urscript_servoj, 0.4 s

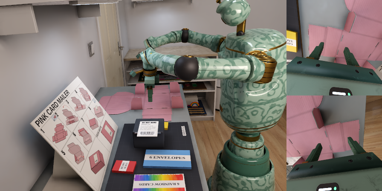R joints 113 48 -103 94 132 -99 75, 532 -253 99, 2 10 -99, 0 -99 -10, 84. L joints 109 23 -96 89 129 -96 94, 529 62 98, 4 -12 -99, -1 -99 12, 65. Torso joints 290. Base. Camera 463 1157 546, 9 -92 -37, -100 -7 -7
servoj([1.9727, 0.8428, -1.7905, 1.6426, 2.3108, -1.7222, 1.3025]) # right
rq_move(60) # right
servoj([1.8942, 0.4012, -1.6815, 1.5466, 2.2466, -1.6767, 1.6331]) # left
rq_move(104) # left
set_torso([0.290])
set_base([0.000, 0.000, 0.0000])

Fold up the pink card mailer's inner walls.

servoj([1.9026, 0.9724, -1.8644, 1.7396, 2.1763, -1.6511, 1.2314]) # right
rq_move(0) # right
servoj([1.8157, 0.5337, -1.7465, 1.7119, 2.1319, -1.6390, 1.6456]) # left
rq_move(0) # left
